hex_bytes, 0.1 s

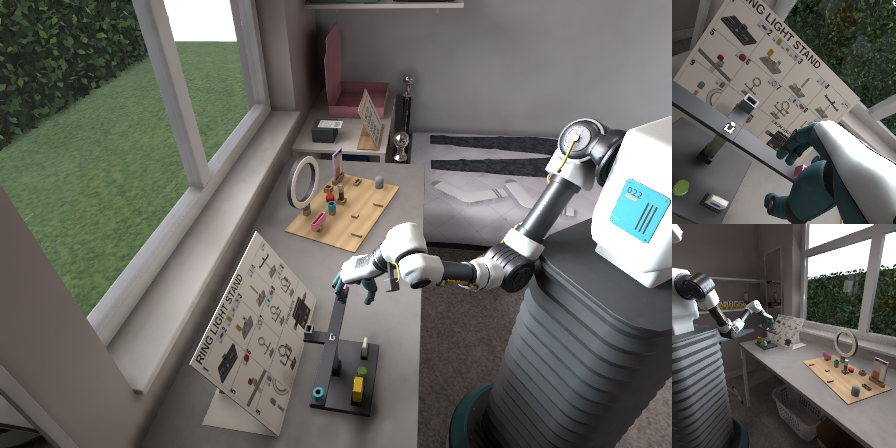R 13 794 695, -3 100 5, -98 -4 20, 43, tips 15 18 125, 23 75 126, 6 76 126, -10 40 66, -21 39 59. Base. Camera 1002, -3 63 78, 100 4 0

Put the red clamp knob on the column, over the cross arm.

6ED78D83481480283D8D2800800800800800800800800800800800800800800800800800800
